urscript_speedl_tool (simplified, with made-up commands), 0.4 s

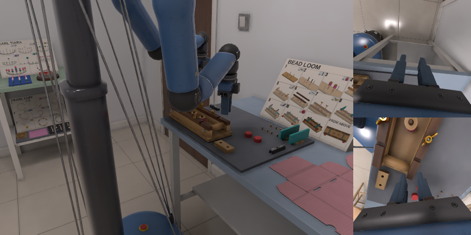R 189 397 1003, 0 100 0, 44 0 90, 24. L 127 395 1468, 0 100 0, 89 0 45, 29. Base. Camera 515, -1 39 92, 100 2 0

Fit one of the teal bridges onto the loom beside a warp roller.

right: speedl(in_tool([-0.175, 0.039, 0.021, 0.01, 0.00, -0.70]), a=5)
right: rq_move(189)
left: speedl(in_tool([0.000, 0.000, 0.000, 0.00, 0.00, 0.00]), a=5)
left: rq_move(176)
set_base([0.000, 0.000, 0.000])
